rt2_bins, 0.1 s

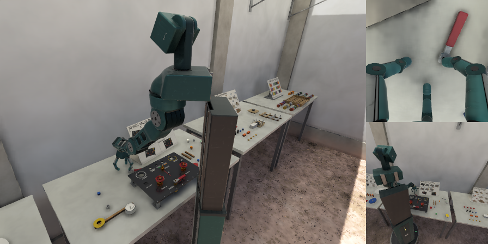R 413 -424 28, -1 0 -100, -7 100 0, 69, tips 0 -43 152, 36 21 151, -38 22 151. Base. Camera 24 683 899, -1 -91 -42, -100 -1 4

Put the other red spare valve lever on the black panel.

0 121 131 130 128 128 115 164 128 132 124 125 126 124 132 126 124 128 128 128
